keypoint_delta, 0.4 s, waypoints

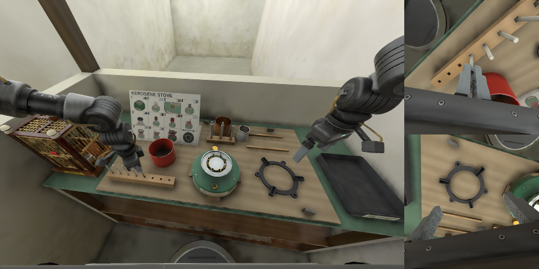R 359 357 269, 0 100 1, -94 0 -35, 110. L -273 514 307, 0 100 0, -49 0 87, 6. Base. Head 0 45. Camera 650, 0 71 70, 100 0 0

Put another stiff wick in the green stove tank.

R500500500 L506448500502500496497500505 B500500500
